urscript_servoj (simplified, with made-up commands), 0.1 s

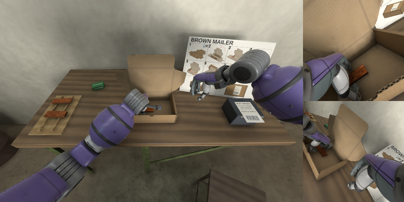R joints 73 55 -45 111 58 -70 19, 532 -200 939, 0 0 -100, 90 43 0, 21, tips 15 29 125, 21 65 126, 4 64 125, -13 65 121. L joints 55 13 -42 97 2 -80 43, 552 38 807, 4 0 -100, -100 0 -4, 30, tips 16 -16 107, 16 -78 108, 6 -44 74, -10 -40 66. Torso joints 426. Base. Head 0 48. Camera 167 0 1306, 67 0 -74, 0 -100 0
right: servoj([1.2729, 0.9515, -0.7768, 1.9384, 1.0204, -1.2161, 0.3351])
right: rq_move(200)
right: set_thumb([0.015, 0.029, 0.125])
right: set_index([0.021, 0.065, 0.126])
right: set_middle([0.004, 0.064, 0.125])
right: set_ring([-0.013, 0.065, 0.121])
left: servoj([0.9627, 0.2256, -0.7350, 1.6880, 0.0435, -1.4031, 0.7552])
left: rq_move(175)
left: set_thumb([0.016, -0.016, 0.107])
left: set_index([0.016, -0.078, 0.108])
left: set_middle([0.006, -0.044, 0.074])
left: set_ring([-0.010, -0.040, 0.066])
set_torso([0.426])
set_base([0.000, 0.000, 0.0000])
set_head([-0.0005, 0.8393])

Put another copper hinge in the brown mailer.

right: rq_move(201)
left: servoj([1.0112, 0.2122, -0.7065, 1.7466, 0.0780, -1.5220, 0.7321])
left: rq_move(174)
left: set_thumb([0.015, -0.016, 0.107])
left: set_middle([0.006, -0.044, 0.073])
left: set_ring([-0.010, -0.041, 0.065])
set_base([0.000, 0.000, -0.0002])
set_head([0.0000, 0.8367])
